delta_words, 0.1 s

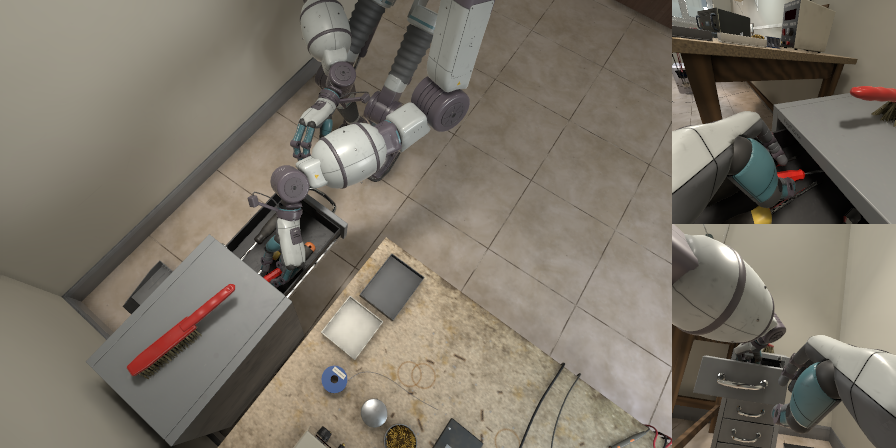R -50 1090 641, -15 64 -76, -60 -67 -45, 31, tips 21 32 153, 30 84 155, 6 84 155. L -149 1111 298, -49 79 -36, -60 -1 80, 12, tips 22 -35 153, 23 -80 155, 9 -54 86. Camera 1146, 2 93 37, 100 -2 0

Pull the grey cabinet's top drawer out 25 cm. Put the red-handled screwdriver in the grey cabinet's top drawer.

R right 0 close 1t500500500i500500500m500501500 L right 5 up 20 away 4 open 1t499501500i500500500m500500507
